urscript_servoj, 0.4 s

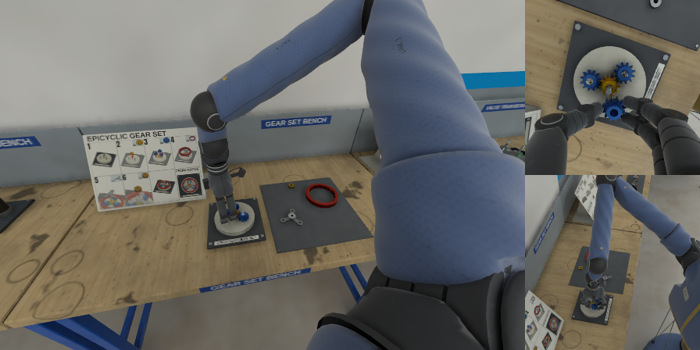R joints -51 143 49 129 -59 14 4, 595 -196 75, 0 0 -100, -99 14 0, 30, tips 0 -26 176, 15 26 178, -15 26 178. Torso joints 611. Head -33 37. Camera 129 -53 587, 67 -43 -60, -54 -84 0
servoj([-0.8942, 2.5009, 0.8530, 2.2592, -1.0334, 0.2389, 0.0639])
rq_move(205)
set_thumb([0.000, -0.026, 0.176])
set_index([0.015, 0.026, 0.178])
set_middle([-0.015, 0.026, 0.178])
set_torso([0.611])
set_head([-0.5716, 0.6407])

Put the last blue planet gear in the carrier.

servoj([-0.9088, 2.5048, 0.8451, 2.2586, -1.0237, 0.2199, 0.0648])
rq_move(230)
set_thumb([0.000, -0.018, 0.174])
set_index([0.015, 0.020, 0.176])
set_middle([-0.015, 0.018, 0.176])
